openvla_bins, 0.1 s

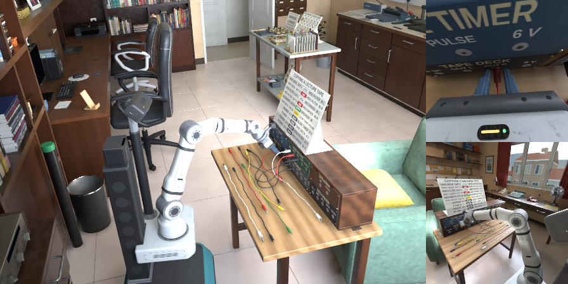R 356 49 2134, 66 58 47, 22 45 -87, 26. Camera 1862, -7 -88 -47

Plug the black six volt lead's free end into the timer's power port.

124 126 126 128 128 128 60
